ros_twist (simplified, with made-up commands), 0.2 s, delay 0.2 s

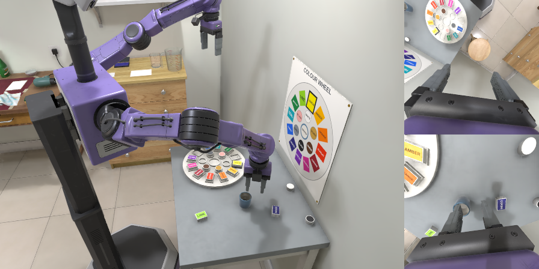R 459 -451 84, -1 0 -100, 70 -72 -1, 44. L 587 22 468, 0 0 -100, 0 100 0, 94. Base. Camera -88 -954 864, 43 69 -59, 84 -55 -3

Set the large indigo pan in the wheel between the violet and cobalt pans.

right_twist: {linear: {x: 0.043, y: -0.108, z: -0.107}, angular: {x: 0.00, y: 0.00, z: 0.00}}
right_gripper: {position: 0.044}
left_twist: {linear: {x: 0.000, y: 0.000, z: 0.000}, angular: {x: 0.00, y: 0.00, z: 0.00}}
left_gripper: {position: 0.094}
cmd_vel: {linear: {x: 0.000, y: 0.000}, angular: {z: 0.00}}
